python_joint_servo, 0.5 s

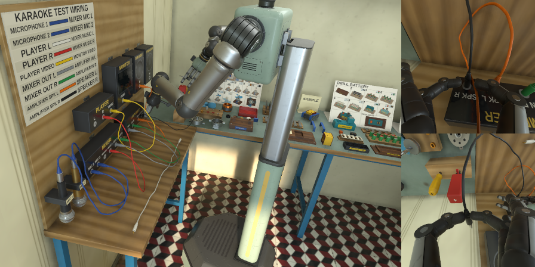R joints 53 69 -67 133 -67 -39 37, 477 -267 291, 50 7 -87, -22 97 -4, 6, tips 0 -14 129, 23 76 145, 0 10 132, -23 77 146. L joints 26 4 -38 78 -36 -80 -2, 588 5 132, 34 2 -94, -24 97 -7, 21, tips 0 20 129, 23 -102 129, 0 -19 130, -23 -103 129. Torso joints 937. Base. Camera -183 1223 821, 30 -82 -48, -91 -39 9
right.servo_j([0.931, 1.203, -1.163, 2.316, -1.173, -0.688, 0.640])
right.gripper.move(0.006)
right.move_thumb(0.000, -0.014, 0.129)
right.move_index(0.023, 0.076, 0.145)
right.move_middle(0.000, 0.010, 0.132)
right.move_ring(-0.023, 0.077, 0.146)
left.servo_j([0.461, 0.061, -0.668, 1.370, -0.622, -1.393, -0.040])
left.gripper.move(0.021)
left.move_thumb(0.000, 0.020, 0.129)
left.move_index(0.023, -0.102, 0.129)
left.move_middle(0.000, -0.019, 0.130)
left.move_ring(-0.023, -0.103, 0.129)
torso.move(0.937)
base.move(0.000, 0.000, 0.000)

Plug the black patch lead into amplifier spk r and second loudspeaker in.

right.servo_j([0.848, 1.190, -1.067, 2.315, -1.201, -0.702, 0.628])
right.gripper.move(0.000)
right.move_thumb(0.000, -0.005, 0.123)
right.move_middle(0.000, -0.005, 0.123)
left.servo_j([0.410, 0.052, -0.645, 1.457, -0.647, -1.459, -0.029])
left.gripper.move(0.020)
left.move_middle(0.000, -0.018, 0.130)
